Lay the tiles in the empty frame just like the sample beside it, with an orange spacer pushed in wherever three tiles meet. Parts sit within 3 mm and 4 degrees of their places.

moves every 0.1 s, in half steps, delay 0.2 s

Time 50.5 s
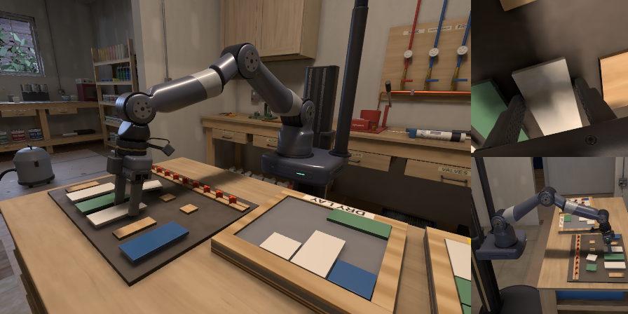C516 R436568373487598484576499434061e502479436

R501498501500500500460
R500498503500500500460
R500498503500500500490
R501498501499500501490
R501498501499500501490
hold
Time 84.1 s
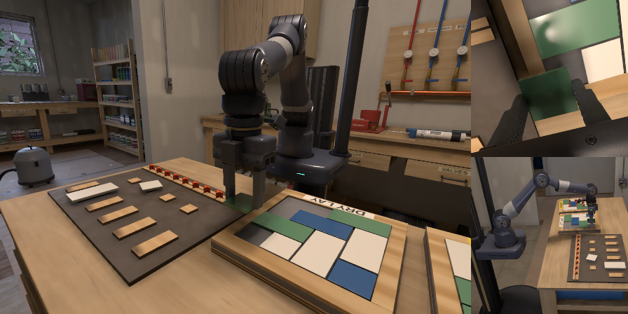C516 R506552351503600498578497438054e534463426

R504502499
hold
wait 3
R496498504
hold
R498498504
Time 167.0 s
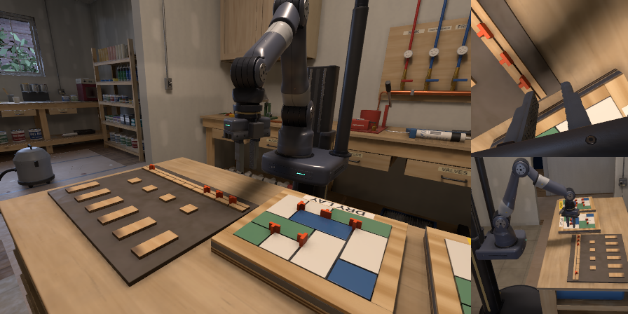C516 R504549396501600499586499551030e540440454

R396500577501552501500
R392500578500554500500
R393498577500552500500
R396500577501552501500
R396502577501552501500
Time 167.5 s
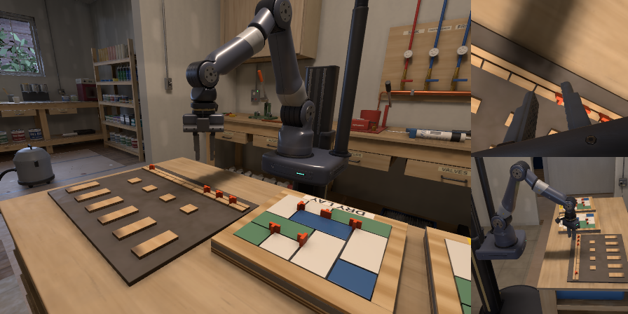C516 R474549417501600499600499501030e528441462

R393502579501554501500
R396506577501552501500
R398512575500550500500
R402520571500542500500
R415526561501532501500
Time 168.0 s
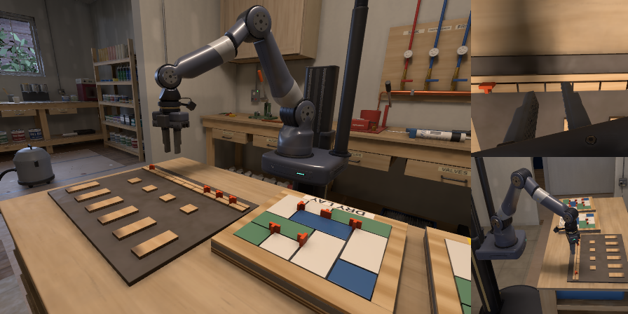C516 R445550438501600499588499453030e513447468

R437526546501520501500
R458522531501510501500
R483510514
R496502504
hold
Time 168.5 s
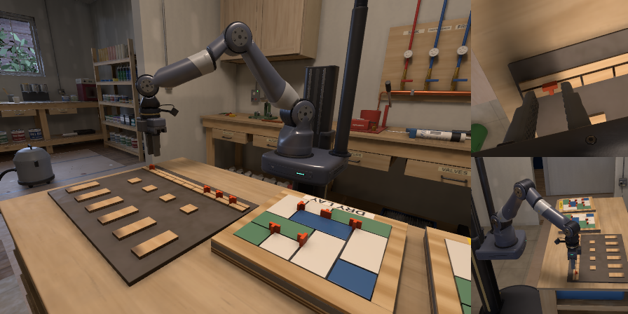C516 R427556452501600500576499435030e499457473

hold
hold
hold
R504498499
hold
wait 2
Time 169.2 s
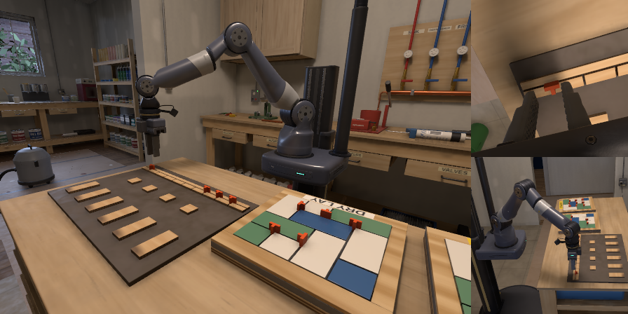C516 R427556451500600500576499435030e498458473

R499510496
R495522491
R496530493
R497532497
R500530500
R500522500499502501500
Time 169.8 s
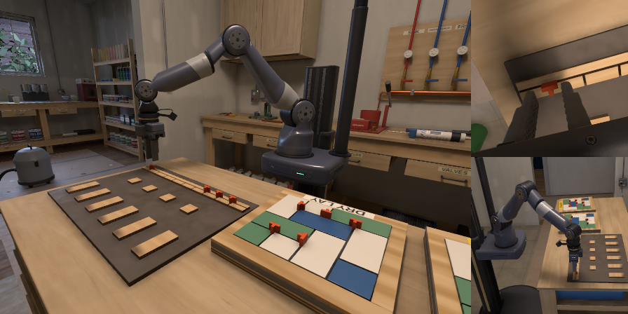C516 R426561450501600500576499435030e496460472

R503516500
R501510501
hold
hold
R501498501500498500470
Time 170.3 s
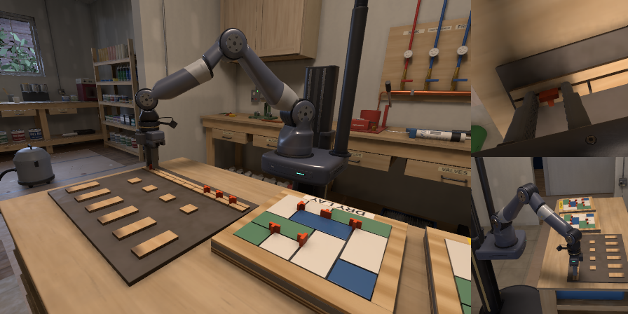C516 R426567450500600499575499434030e494463471

hold
R503498500500500500500
hold
hold
hold
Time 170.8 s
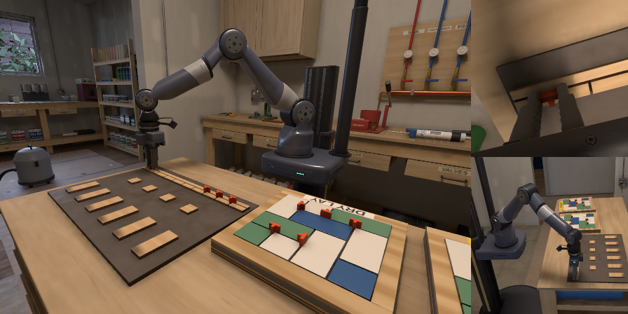C516 R426567450500600499576499435021e494463471

R501494501
R501490501
R501488501
R503482500
R506464497
R512448492
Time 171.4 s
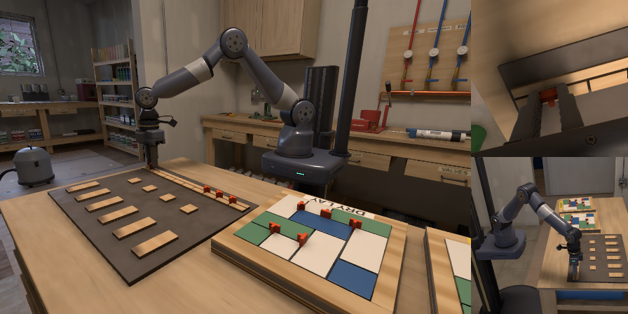C516 R426565450500600499576499435021e495462471

R532436475500492500500
R552436456500480500500
R569450440500464500500
R582472430500446500500
R587486426500430500500
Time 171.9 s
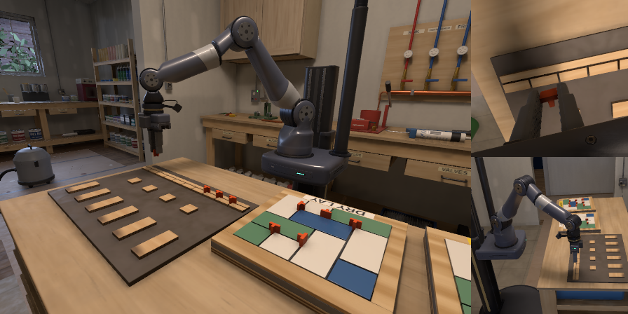C516 R434550442500600499582500443021e503454470

R585494427500420497500
R585498427500412497500
R587500426500410500500
R584498429499412501500
R585500427499412499500
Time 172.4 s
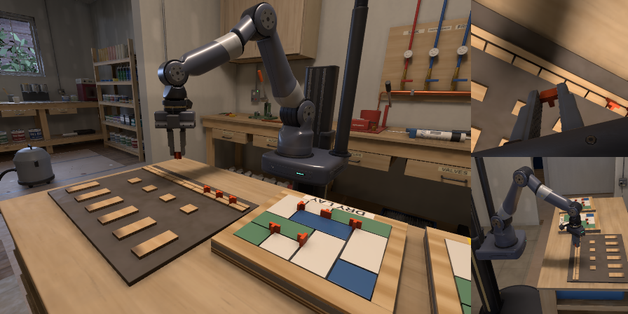C516 R458548422500600500599499513021e517446463

R585498427499412499500
R587500426500410500500
R585498427500410500500
R587498426499410499500
R584498429499412499500
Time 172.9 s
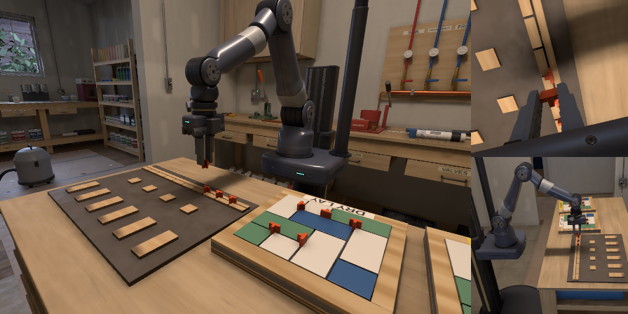C516 R481548401500600500555500584021e528444455

R585500427500410500500
R582502427500412500500
R582504427499412499500
R585508427499414499500
R582516430499424499500
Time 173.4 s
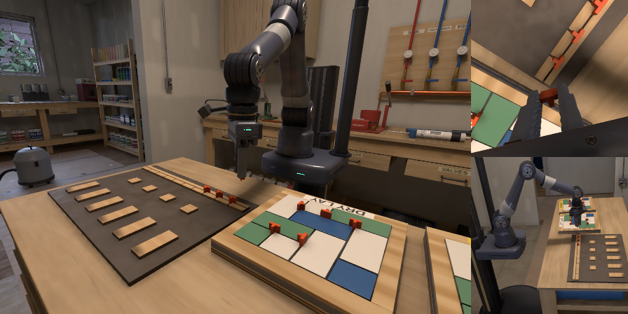C516 R505548380500600501473499596021e537445446

R575520437499438499500
R564524445499454499500
R546522462499474499500
R527516477500490500500
R513506490499496501500
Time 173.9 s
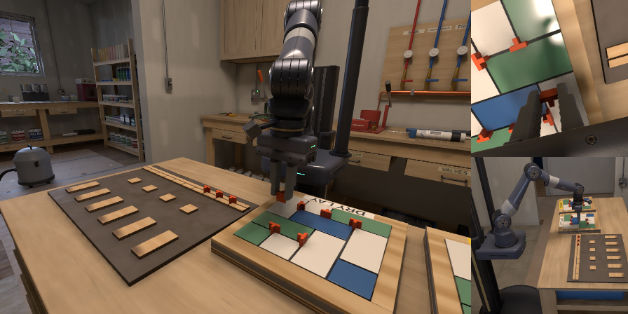C516 R525554363500600501424500564021e545452434

R504500499
hold
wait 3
R498498504
R497498506
hold
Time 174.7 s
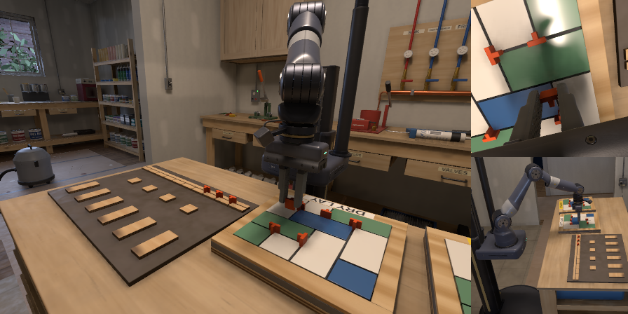C516 R528555360500600500422500562021e547454431

hold
hold
R498516504
R498532504
R500528503
R499514501
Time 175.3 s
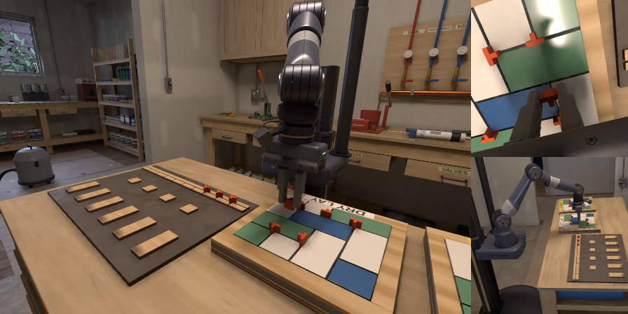C516 R528557361500600500422500562021e546454431

R500510503
R500508503
hold
hold
R501500501
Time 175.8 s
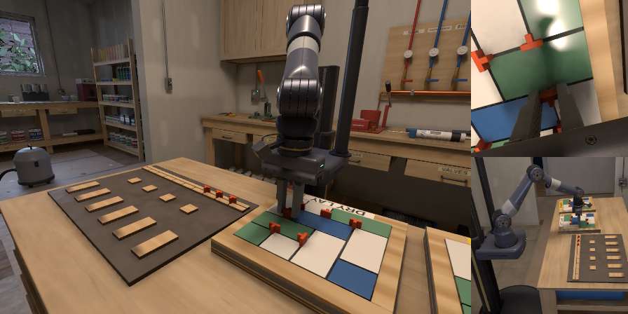C516 R528561361500600500422500562021e546456429

R501496501
hold
hold
R499502501
R499504501
R500504503
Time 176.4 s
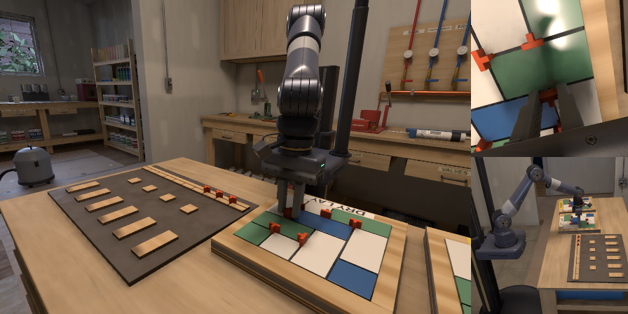C516 R528561360500600500422500562021e546456429

R500500503
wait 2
R500500503
R498502504
R498504504
R498504504
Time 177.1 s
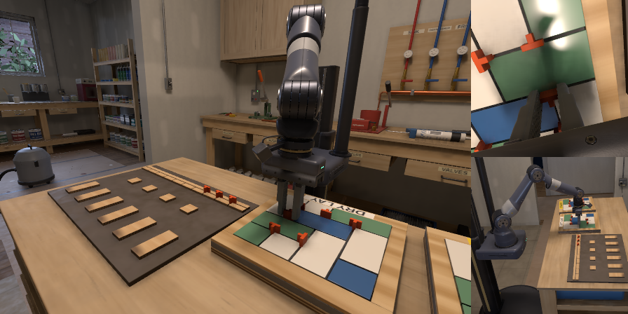C516 R528562360500600500422500562021e546456429

R498504504
hold
hold
R498502504500500500510
R498502504500500500509
hold
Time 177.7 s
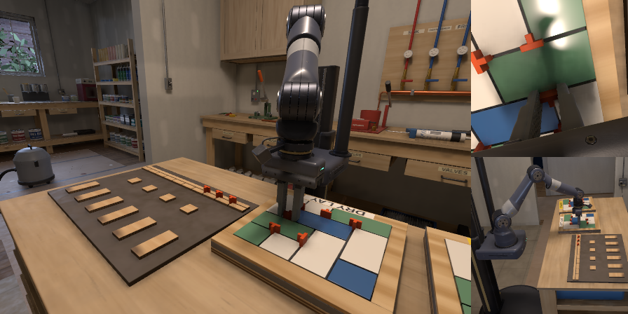C516 R528563360500600500422500562021e546457428

hold
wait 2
R500484500
R499470501
R498468504
R497474506500502500500
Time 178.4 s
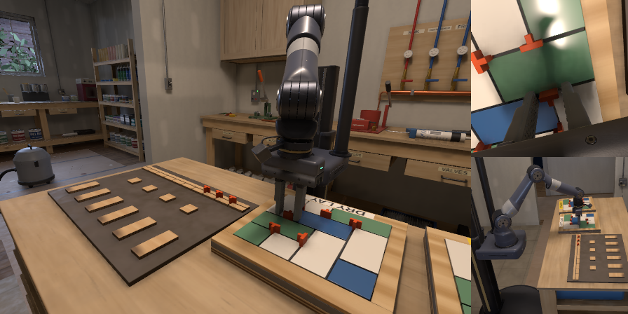C516 R528562360500600500422500562030e546456429

R493474510500508500500
R487472512500518500500
R481474521500536500500
R474478528500554500500
R468482533500570500500
